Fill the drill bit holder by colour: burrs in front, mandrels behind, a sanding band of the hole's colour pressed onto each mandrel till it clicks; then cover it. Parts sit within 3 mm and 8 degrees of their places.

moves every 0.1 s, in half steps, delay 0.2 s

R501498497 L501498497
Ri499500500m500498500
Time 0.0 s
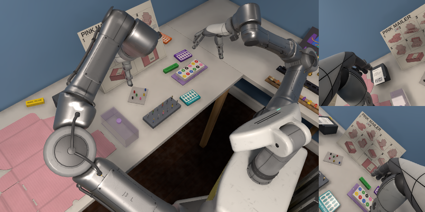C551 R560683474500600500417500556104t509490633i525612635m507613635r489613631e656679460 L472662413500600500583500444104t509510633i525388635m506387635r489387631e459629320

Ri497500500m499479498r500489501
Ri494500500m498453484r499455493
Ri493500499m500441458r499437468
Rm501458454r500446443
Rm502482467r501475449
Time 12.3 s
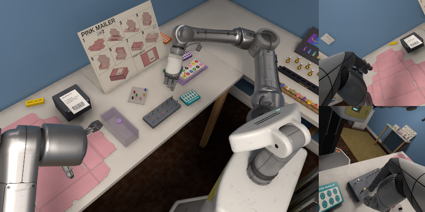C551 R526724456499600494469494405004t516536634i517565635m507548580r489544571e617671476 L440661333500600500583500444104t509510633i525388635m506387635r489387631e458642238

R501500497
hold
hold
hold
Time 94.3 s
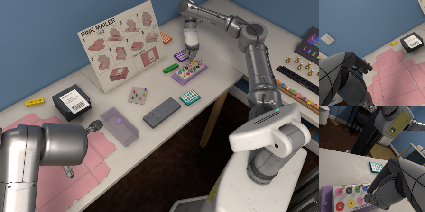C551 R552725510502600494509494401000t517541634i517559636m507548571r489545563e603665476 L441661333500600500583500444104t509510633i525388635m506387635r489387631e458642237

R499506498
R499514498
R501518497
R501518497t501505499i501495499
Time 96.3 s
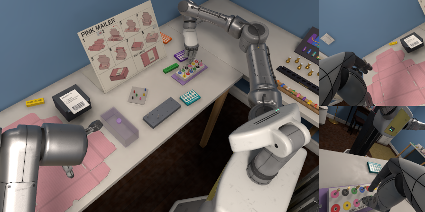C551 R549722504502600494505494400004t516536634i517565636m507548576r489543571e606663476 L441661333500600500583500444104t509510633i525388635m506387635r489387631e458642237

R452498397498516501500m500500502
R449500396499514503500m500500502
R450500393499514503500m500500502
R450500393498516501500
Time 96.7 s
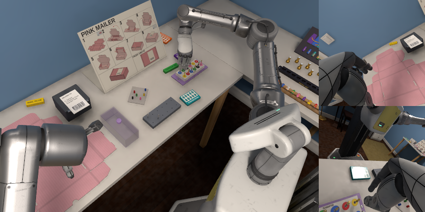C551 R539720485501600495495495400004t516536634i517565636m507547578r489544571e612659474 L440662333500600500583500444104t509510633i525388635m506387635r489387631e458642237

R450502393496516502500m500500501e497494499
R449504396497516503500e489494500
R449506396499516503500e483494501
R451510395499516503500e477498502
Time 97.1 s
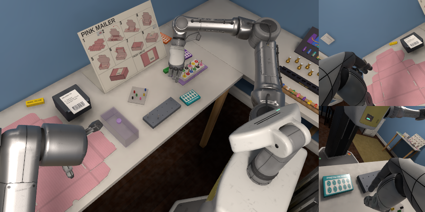C551 R529721464500600494484495401004t516536634i517565636m507547580r489544571e612657474 L441661333500600500583500444104t509510633i525388635m506387635r489387631e458642237

R451510395499514503500e469500503
R451510395499514503500e462502504
R452510399497514503500e462502504
R456510406497514503500e457500502
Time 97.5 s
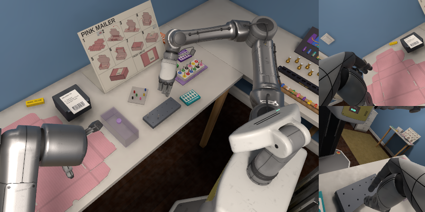C551 R520723446500600495476495403004t516536634i517565636m507547580r489544571e608657474 L440661333500600500583500444104t509510633i525388635m506387635r489387631e458642238

R465508421498512501500
R473506440498510501500
R484502465
hold
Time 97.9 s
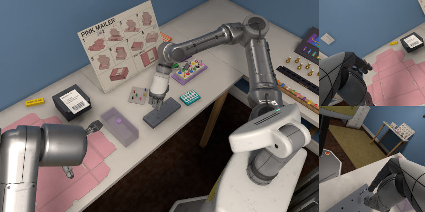C551 R511724429499600494467494406004t516536634i517565636m507547580r489544571e600656475 L440662333500600500583500444104t509510633i525388635m506387635r489387631e458642237

hold
hold
R502500499
hold
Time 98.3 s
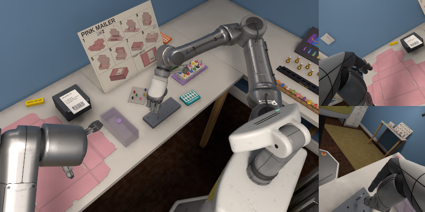C551 R510725426498600494466493406004t516536634i517565636m507547580r489544571e598656475 L440662333500600500583500444104t509510633i525388635m506387635r489387631e458642237

R502502499
hold
hold
hold
R509514496498500505500
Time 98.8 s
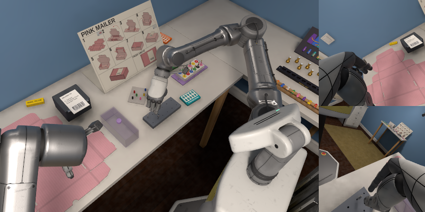C551 R510725426498600494466493406004t516536634i517565636m507547580r489544571e598657475 L440662333500600500583500444104t509510633i525388635m506387635r489387631e458642237

R516530493496500511500
R515538493
R507534497500500504500
R503522497
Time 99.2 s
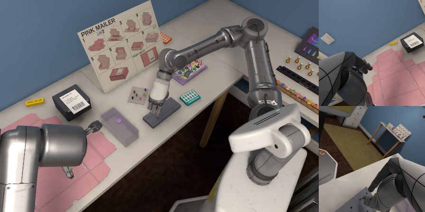C551 R512730425494599492466490406004t516536634i517565636m507547580r489544571e601659475 L441661333500600500583500444104t509510633i525388635m506387635r489387631e458642237

hold
hold
Rt500502500i500498500
Rt501505500i501495500
Ri501495500
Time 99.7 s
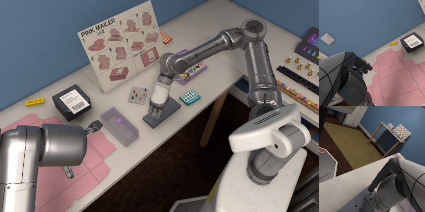C551 R512733424493599492466490406004t516536634i517565636m507547580r489544571e601661476 L440662333500600500583500444104t509510633i525388635m506387635r489387631e458642237

Rt501505500i501494500
Rt501504500i501494500
Rt500502499i500497499
Rt501506498i501493497m500500499r500500499
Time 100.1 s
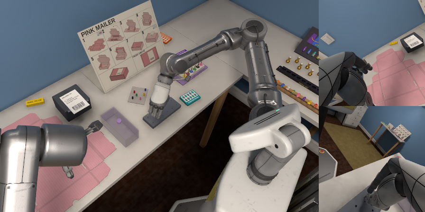C551 R512733424493599492466490406000t517540635i518560636m507547580r489544571e601661476 L440662333500600500583500444104t509510633i525388635m506387635r489387631e458642237

Rt501511496i501490495m500500496r500500497
Rt501512496i502490496
Rt501512496i502489496m500500497r500500497
Rt501512496m500500497r500500497
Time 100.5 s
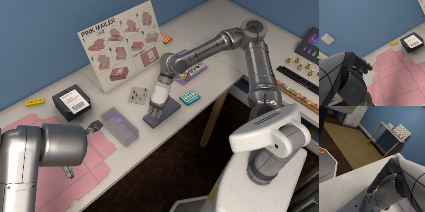C551 R512733424493599492466490406000t517541634i518558635m507548577r489544569e601661476 L440662333500600500583500444104t509510633i525388635m506387635r489387631e458642237

Rt501511496m500500497r500500497
Rt500509497i501491497m500500497r500500497
Rt500505498i500494498m500500497r500501497
Rt500504499i500495498m500500497
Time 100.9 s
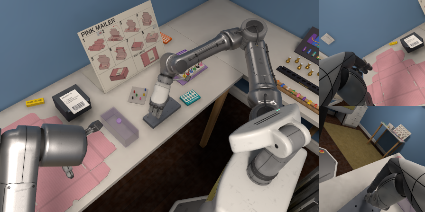C551 R512733424493599492466490406000t517542634i518558635m507548574r489544566e601661476 L440662333500600500583500444104t509510633i525388635m506387635r489387631e458642237

Rt500504499r500501499
Rt500505499m501500500
Rm500500501
hold
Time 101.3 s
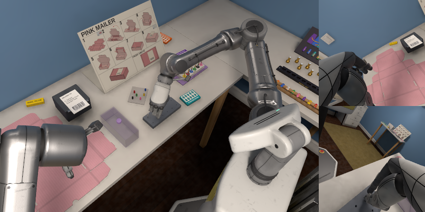C551 R512733424493599492466490406000t517541634i518558635m507548571r489545563e601661476 L440662333500600500583500444104t509510633i525388635m506387635r489387631e458642237

hold
R502480499t500505499i501496499m500500501r500500501
R503462503500502500500t500505499r500500502
R509444516500510500500t500505499m500500501e525472493
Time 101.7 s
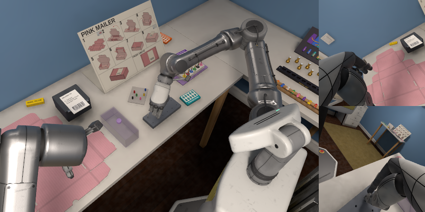C551 R512733424493599492466490406000t517541634i518559635m507548572r489545563e601660476 L440662333500600500583500444104t509510633i525388635m506387635r489387631e458642237

R519440533500522500500t500504499m500500501e548468490
R533448560499530498500e573474487
R544466583499536498500e587482483
R550476598499538498500e587486479
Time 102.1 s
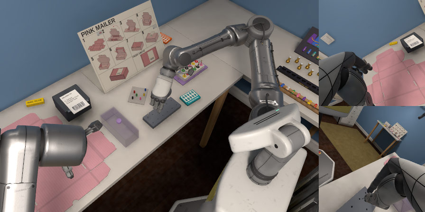C551 R514722429492599493457490410000t517541635i518560636m507548573r489545565e611654473 L440662333500600500583500444104t509510633i525388635m506387635r489387631e458642237

R551480600499538498500
R550480598499536498500
R550482596501536497500
R550484596501538497500
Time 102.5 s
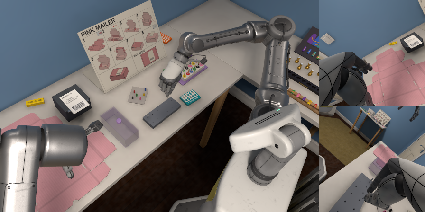C551 R523718446492599494437490423000t517541635i518559636m507548573r489545565e625652470 L441662333500600500583500444104t509510633i525388635m506387635r489387631e458642237

R550486598501538497500t500505498i500494498
R550488598502536499500t500505498
R550490598502536499500t500506498i501493498m500500499r500500499
R550492598501538497500t500506498
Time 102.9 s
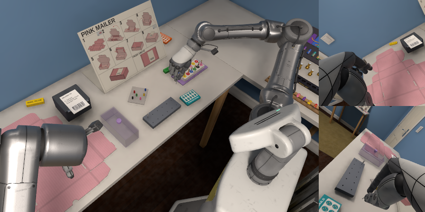C551 R534714469492600496417491445000t517541634i517559636m507548573r489545565e641651463 L441661333500600500583500444104t509510633i525388635m506387635r489387631e458642237

R550494598501538497500t500506498
R550496596501538497500
R550498596501538497500
R550498598502538499500
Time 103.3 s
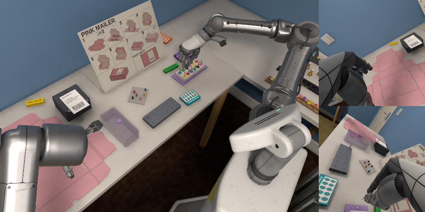C551 R544713490492600498406492468000t517541634i518559636m507548572r489545564e647650460 L441661333500600500583500444104t509510633i525388635m506387635r489387631e458642238

R549504594502536499500
R538526575501534497500
R525550550501532497500
R512558523502522499500
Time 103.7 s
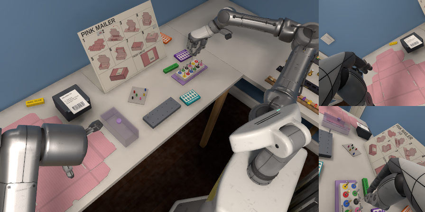C551 R553713507492600499401492491000t517541634i518559636m507548572r489545564e648650459 L441661333500600500583500444104t509510633i525388635m506387635r489387631e458642238

R504548505502514499500
R501528497
Rt500505499i501495499
Rt500505499
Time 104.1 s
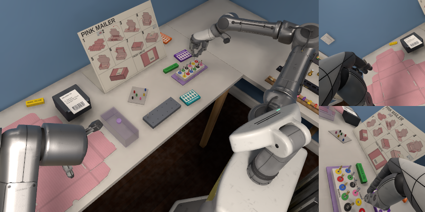C551 R557725514494600500401494508000t517541634i518559636m507548572r489545564e648652459 L441661333500600500583500444104t509510633i525388635m506387635r489387631e458642238

Rt500505499m500500501r500500501
Rt500505498
hold
R498498496
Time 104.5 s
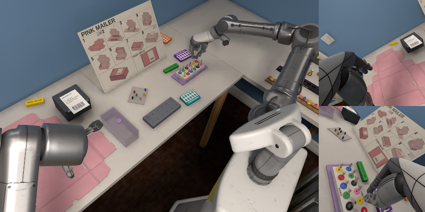C551 R557725514494600501401494508000t517541635i518559636m507548573r489545565e648652459 L441661333500600500583500444104t509510633i525388635m506387635r489387631e458642238

R498496496
hold
hold
hold
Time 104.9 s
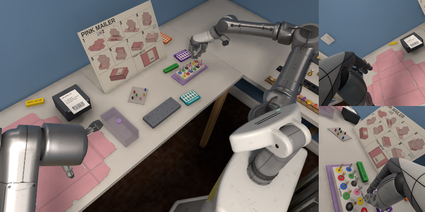C551 R557725514494600501401494508000t517541634i518559636m507548573r489545565e648652459 L441661333500600500583500444104t509510633i525388635m506387635r489387631e458642238

R499506498
R497514499
R499518498
R499518498t500503499i500496498
R501518497t500501500i500499500
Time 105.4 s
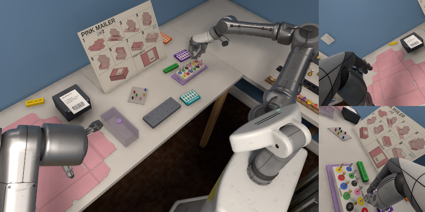C551 R556727514494600501401494508000t517541634i518559636m507548573r489545565e647652460 L441661333500600500583500444104t509510633i525388635m506387635r489387631e458642238

R501516497t500499500i500501500
R502508499
Rt500499500i500501500
Rt500499500
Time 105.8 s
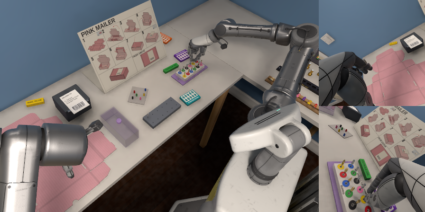C551 R556731514494600501401494508000t517540634i518560637m507548573r489545565e647653460 L441661333500600500583500444104t509510633i525388635m506387635r489387631e458642238

R501498497t500497500i500503500
Rt499495500i499506500m500500502r500499502
Rt499496500i499505499m500499504r500499504
Rt500499500m500500502r500499505
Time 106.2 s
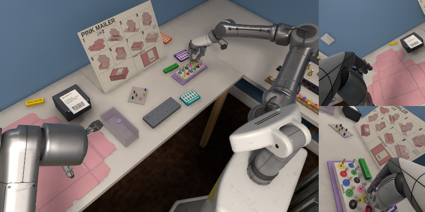C551 R556731514494600501401494508001t516538634i518561636m507548573r489545565e647653461 L441661333500600500583500444104t509510633i525388635m506387635r489387631e458642238

R501494497m500500502
R501474497m500500502r500500502
R498454495500498500500r500500501
R483442472500486500500m500500502
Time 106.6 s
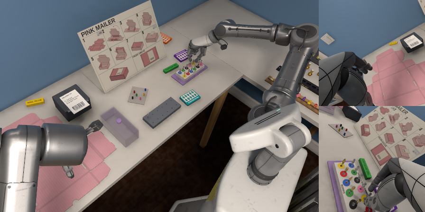C551 R556731514494600501401494508005t516536634i517565635m507547577r489544570e647652460 L441661333500600500583500444104t509510633i525388635m506387635r489387631e458642238

R466446447500472500500i500499500m499500502r500500501
R451466424500464500500
R442486410500460500500m500500501
R439496402500460500500
